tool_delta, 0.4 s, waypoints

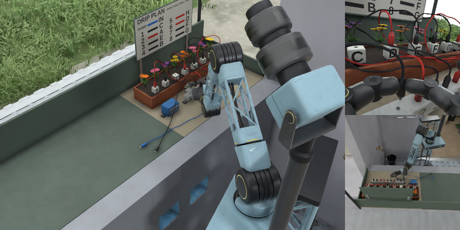R 131 1272 1759, -23 11 97, 97 -7 24, 6, tips 0 -17 157, 30 95 176, 0 13 159, -30 102 174. Camera 2276, 0 65 76, 100 0 0

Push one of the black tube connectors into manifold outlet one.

R498499500500500500494t500515492i500500500m500475484r500506496
